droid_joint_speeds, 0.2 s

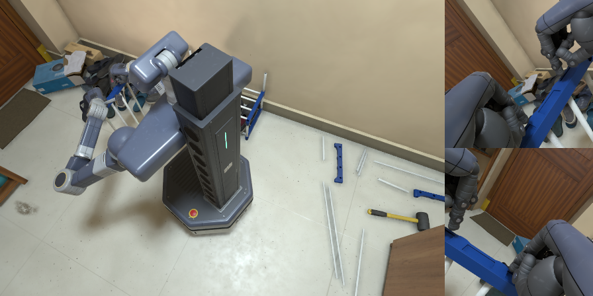R joints -35 38 32 96 12 -74 -25, 596 -15 602, 33 29 -90, 80 41 43, 0, tips 21 44 80, 17 48 125, 6 44 74, -10 40 67, -22 38 60. L joints 51 69 -87 110 28 -50 55, 560 92 602, 39 -22 -89, -86 26 -44, 0, tips 21 -44 81, 18 -48 124, 7 -43 75, -10 -40 66, -23 -39 60. Torso joints 169. Base. Camera -466 295 1586, 35 -33 -88, -75 -66 -5

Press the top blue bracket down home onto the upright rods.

[-0.03, 0.00, -0.02, 0.02, -0.03, -0.01, 0.04, 1.00, 0.000, 0.000, 0.000, 0.000, 0.000, 0.000, 0.000, 0.000, 0.000, 0.000, 0.000, 0.000, 0.000, 0.000, 0.000, 0.03, 0.00, 0.00, 0.00, 0.02, 0.02, -0.02, 1.00, 0.000, 0.000, 0.000, 0.000, 0.000, 0.000, 0.000, 0.000, 0.000, 0.000, 0.000, 0.000, 0.000, 0.000, 0.000, 0.000, 0.000, 0.000, 0.00]
